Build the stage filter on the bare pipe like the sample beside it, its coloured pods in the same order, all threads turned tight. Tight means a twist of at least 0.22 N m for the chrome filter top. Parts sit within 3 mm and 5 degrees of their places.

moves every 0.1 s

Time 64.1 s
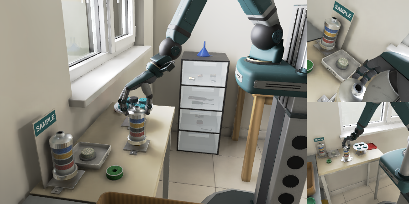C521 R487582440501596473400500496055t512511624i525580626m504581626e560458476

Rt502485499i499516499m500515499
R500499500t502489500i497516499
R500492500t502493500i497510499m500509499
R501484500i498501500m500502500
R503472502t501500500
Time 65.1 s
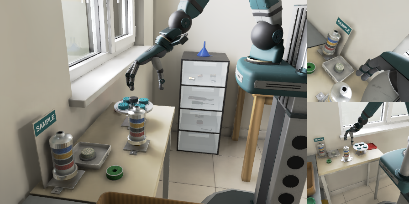C521 R496559444501598481401499487081t515499624i521595626m504595625e580445484

R521482509505493501500
R513489505504495500500
R506495502
hold
R500500500500500500500
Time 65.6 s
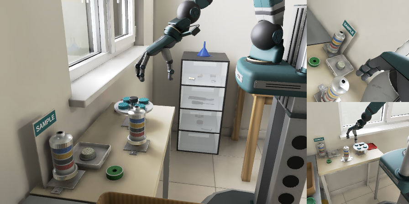C521 R503554447502599487402499479081t515499624i521595626m504595625e589442488

hold
hold
hold
hold
hold
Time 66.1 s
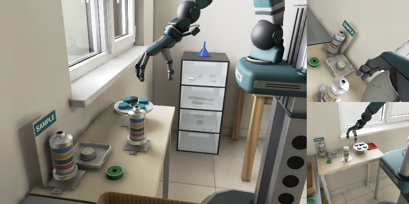C521 R503554447502599487402499479081t515499624i521595626m504595625e589442488

hold
hold
hold
hold
hold
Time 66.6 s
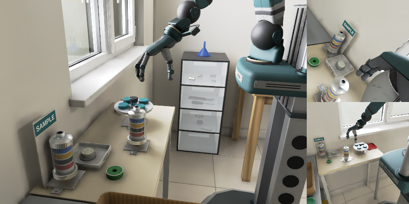C521 R503554447502599487402499479081t515499624i521595626m504595625e589442488

done
